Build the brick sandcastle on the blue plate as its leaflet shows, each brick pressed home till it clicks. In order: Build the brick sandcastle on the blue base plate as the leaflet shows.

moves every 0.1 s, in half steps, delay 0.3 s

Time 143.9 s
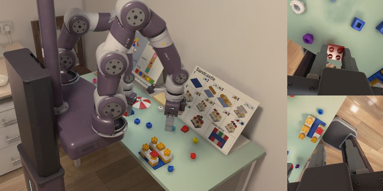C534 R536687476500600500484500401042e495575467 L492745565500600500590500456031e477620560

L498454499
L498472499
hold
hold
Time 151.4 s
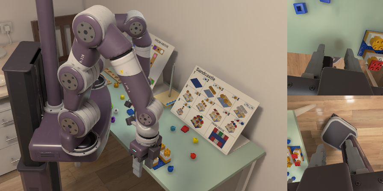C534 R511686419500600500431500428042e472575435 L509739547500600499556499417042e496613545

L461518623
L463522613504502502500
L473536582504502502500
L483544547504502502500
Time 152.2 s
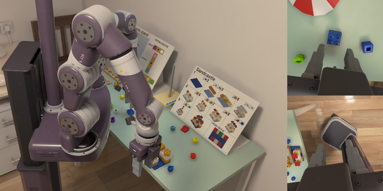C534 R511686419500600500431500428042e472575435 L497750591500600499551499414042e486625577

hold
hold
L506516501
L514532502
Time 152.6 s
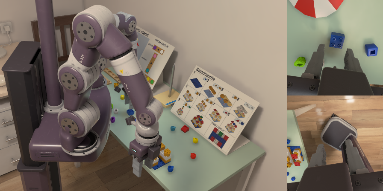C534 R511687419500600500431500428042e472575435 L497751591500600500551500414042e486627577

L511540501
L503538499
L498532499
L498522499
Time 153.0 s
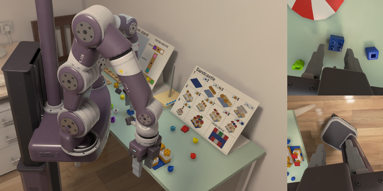C534 R511686419500600500431500428042e472575435 L498755592500600500551500414042e488630578

L499510497
hold
hold
L498498499500500500460
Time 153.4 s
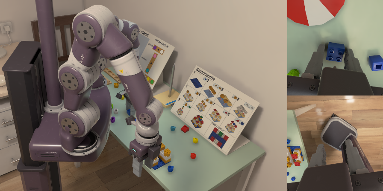C534 R511686419500600500431500428042e472575435 L499762592500600500551500414042e489637580

L498498499500500500460
L500498500500500500467
hold
L498494499
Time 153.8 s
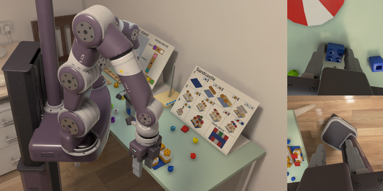C534 R511687419500600500431500428042e472575435 L499763592500600500551500414033e489637580

L498472499
L498448499
L498432499
L499432497
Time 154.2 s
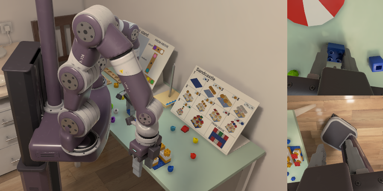C534 R511686419500600500431500428042e472575435 L499762592500600500551500414030e489637580

L499456497
L500484500
hold
hold
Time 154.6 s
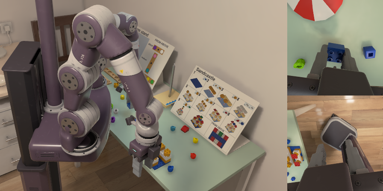C534 R511687419500600500431500428042e472575435 L499750592500600500551500414030e487625577

L513484473500498500500
L527472442
L539472415500498500500
L548478396498498499500
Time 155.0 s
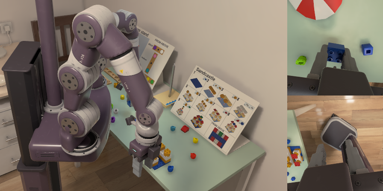C534 R511686419500600500431500428042e472575435 L499748592500600500551500414030e486624576

L551482389496498498500
L552484387496496498500e530484421
L552484387e526488420
L550484386496498498500e522488420
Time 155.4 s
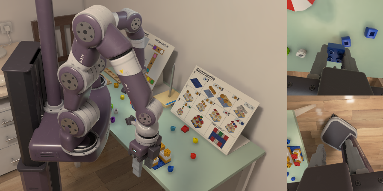C534 R511687419500600500431500428042e472575435 L507743576499600501553501415030e492618564

L550484386496496498500e520490423
L550484386e516494426
L551482389496496500500e513496429
L549484388e513500433
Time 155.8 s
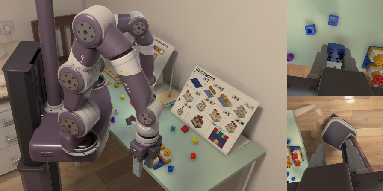C534 R511686419500600500431500428042e472575435 L518740552500600501555501416030e499615547

L547488392496496498500e514506436
Re500498500 L542498403e515516443
Re503496499 L530522435e519532463
L515542467498498499500
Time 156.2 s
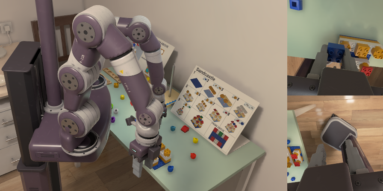C534 R511687419500600500431500428042e472575435 L528736529499600501557501418030e502615531

L503534488
hold
L497498501498500499500
hold
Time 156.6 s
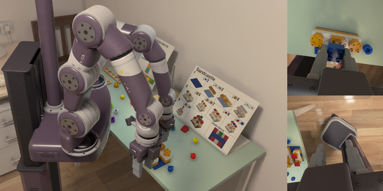C534 R511687419500600500431500428042e472575435 L535741514499600501559501419030e506620522

hold
L500510500
L500520500502500501500
L497520501
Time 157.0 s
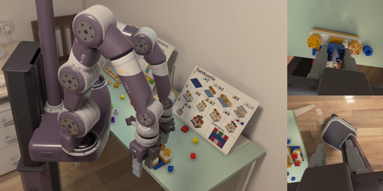C534 R511687419500600500431500428042e472575435 L535742514500600500559500419030e507622522

L497512501
hold
hold
L497506501
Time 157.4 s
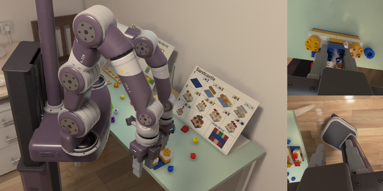C534 R511687419500600500431500428042e472575435 L535745514499600501559501419030e508624521

L497512501
L497514501
L497514501
L497514501
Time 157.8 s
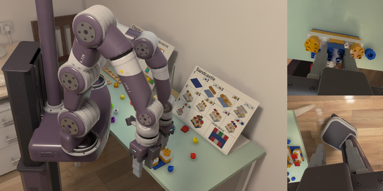C534 R511687419500600500431500428042e472575434 L535746514499600501559501419030e509625521

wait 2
L497508501
L497504501
L500502500
L500500500499500502511
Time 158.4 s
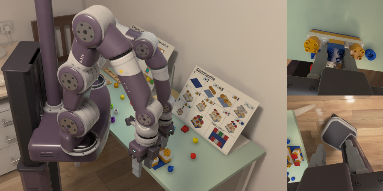C534 R511687419500600500431500428042e472575434 L535747514500600501559501419030e509626521

hold
L497500501
hold
hold
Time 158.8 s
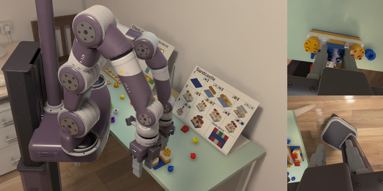C534 R511687419500600500431500428042e472575435 L535747514499600501559501419039e509626521

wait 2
L500462500
L505428504500498500503
L520430529
L540452556500496500500
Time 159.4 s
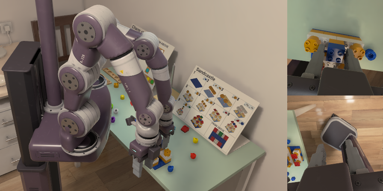C534 R511687419500600500431500428042e472575435 L535747514499600501559501419041e509626521

L561486579500494500500
L570514592
L572526597502496501500
L572526597501494498500
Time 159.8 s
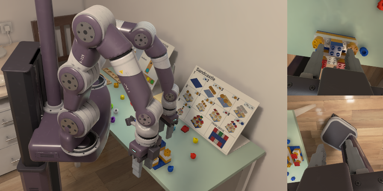C534 R511687419500600500431500428042e472575434 L540734520499600500560500420044e506617526

L569526598501494498500
L569526598
L567528593503496497500
L563530584502494496500
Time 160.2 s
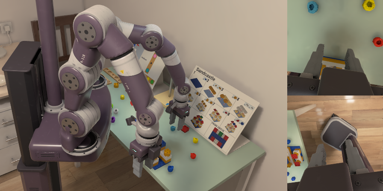C534 R511687419500600500431500428042e472575435 L556739539499600499563500422044e515625538

L543540559
L523546532502498496500
L508532512503498497500
hold
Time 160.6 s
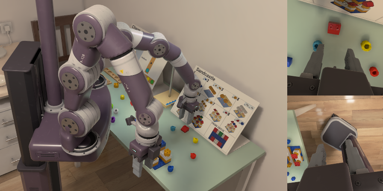C534 R511687419500600500431500428042e472575435 L570745558499600499566500425044e523639549

hold
hold
hold
hold
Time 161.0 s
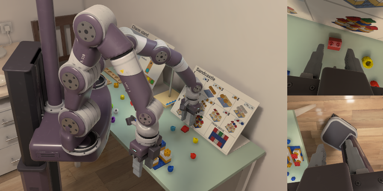C534 R511687419500600500431500428042e472575435 L573752562499600500567500425044e525646551

L495520497
L489540495
L491546496
L496540498
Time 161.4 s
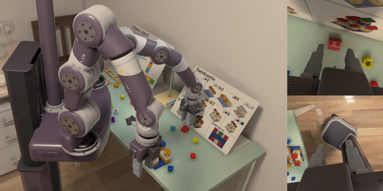C534 R511687419500600500431500428042e472575435 L574752562500600500567500425044e524646551

L498532499
L498522499
L498510499
hold
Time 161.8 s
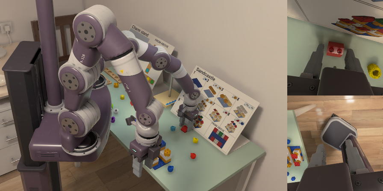C534 R511687419500600500431500428042e472575435 L572762562500600500567501425044e525654551

hold
L497498501498500499460
L497498501498500499460
L498498499500500500461
hold
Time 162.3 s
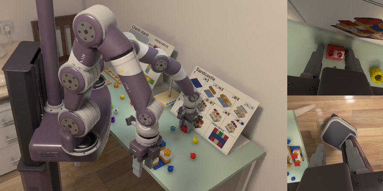C534 R511687419500600500431500428042e472575435 L572764562500600500567500425044e525656551

L500494500
L500470500
L498444499
L498424499
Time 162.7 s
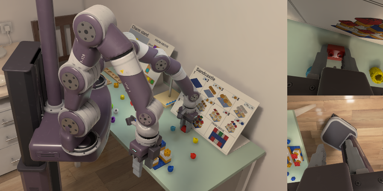C534 R511687419500600500431500428042e472575435 L572764562500600500566500425031e525656551

L496424500
L496450500
hold
L500496500
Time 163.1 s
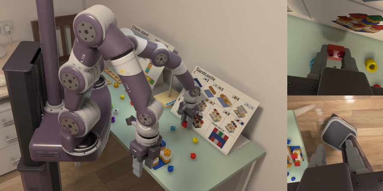C534 R511687419500600500431500428042e472575435 L572754562501600500566500425031e524647551

hold
hold
hold
L496498498
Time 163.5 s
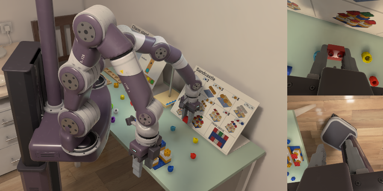C534 R511687419500600500431500428042e472575435 L572748562500600500567500425031e524642551

hold
hold
L498496499
hold
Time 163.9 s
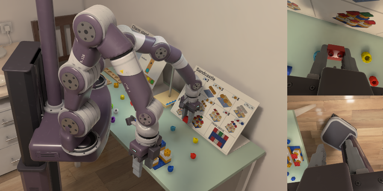C534 R511687419500600500431500428042e472575435 L572748562500600500567500425031e524642551

L498498499
L487490490500514500500
L467474472500538500500
L448464454500558500500
